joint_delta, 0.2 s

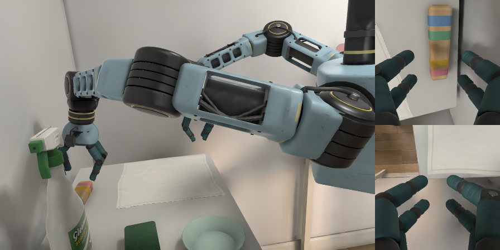R joints 122 20 -126 85 123 -72 12, 516 -98 73, 0 0 -100, 79 62 0, 23, tips 19 -20 131, 19 19 131, -19 19 131, -19 -19 131. L joints 114 31 -124 59 -71 76 57, 636 297 94, 17 11 -98, 81 55 20, 57, tips 19 37 131, 19 -37 131, -19 -37 131, -19 37 131. Torso joints 563. Base. Camera 37 694 399, 52 -80 -29, -85 -53 -7

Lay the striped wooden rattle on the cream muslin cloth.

R500500500500500500500499t500501500i500500500m500500500r500500500 L452490498467493465491501t500500500i500500500m500500500r500500500 B500500500
